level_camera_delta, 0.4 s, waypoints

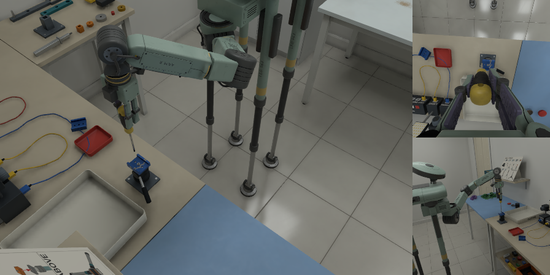R -236 738 703, -5 100 3, 80 6 -60, 31. Base. Camera 1025, -1 76 65, 100 1 0

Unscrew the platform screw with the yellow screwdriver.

R504513477497517494469 B500500500
